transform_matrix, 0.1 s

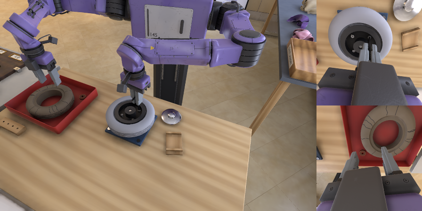R 430 -420 171, 0 0 -100, 0 -100 0, 56. L 432 -54 145, 0 0 -100, 33 94 0, 8. Base. Camera 888 120 637, -67 -13 -73, -21 98 2
right matrix: 1.000 0.002 0.004 0.430 0.002 -1.000 0.000 -0.420 0.004 0.000 -1.000 0.171; gripper: 0.056
left matrix: -0.943 0.332 -0.002 0.432 0.332 0.943 0.001 -0.054 0.002 0.000 -1.000 0.145; gripper: 0.008
base: 0.000 0.000 0.000

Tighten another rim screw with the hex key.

right matrix: 1.000 0.002 0.003 0.430 0.002 -1.000 0.000 -0.420 0.003 0.000 -1.000 0.171
left matrix: -0.494 0.870 -0.004 0.429 0.870 0.494 0.000 -0.056 0.002 -0.004 -1.000 0.144; gripper: 0.000
